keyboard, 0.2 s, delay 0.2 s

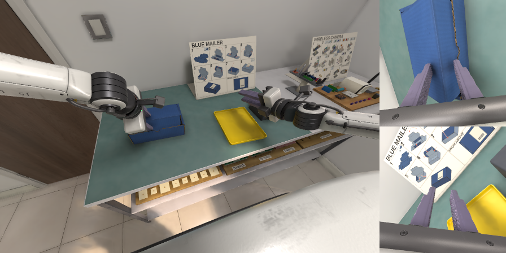R 245 340 485, -37 33 87, 54 83 -9, 30. L -165 363 346, -3 86 51, 22 51 -83, 45. Base. Head -17 49. Camera 1325, 0 75 66, 100 0 0

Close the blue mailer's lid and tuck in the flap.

R> d40 f3 s21 k4 e1 j5 L> d1 f3 s3 k8 l2 z4
